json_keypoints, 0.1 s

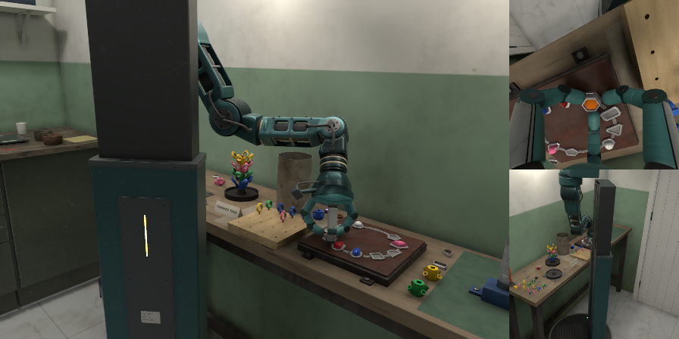R -127 -410 878, 0 0 -100, 100 -6 0, 30, tips 0 -24 136, 19 11 136, -21 12 137. Base. Camera -918 -278 1254, 96 5 -27, 6 -100 3
{"arm": {"points": [-126.7, -409.7, 998.4, -151.9, -408.3, 878.4, -102.0, -411.1, 878.3], "thumb": [0.0, -23.9, 136.1], "index": [19.1, 11.0, 136.0], "middle": [-20.6, 11.9, 136.7]}, "base": [0.0, 0.0, 0.000]}

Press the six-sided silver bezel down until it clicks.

{"arm": {"points": [-126.8, -409.8, 1000.9, -152.2, -408.5, 881.0, -101.9, -411.4, 880.9], "thumb": [0.0, -24.2, 136.1], "index": [19.2, 11.2, 136.0], "middle": [-20.1, 11.9, 136.8]}, "base": [-0.2, 0.0, 0.000]}
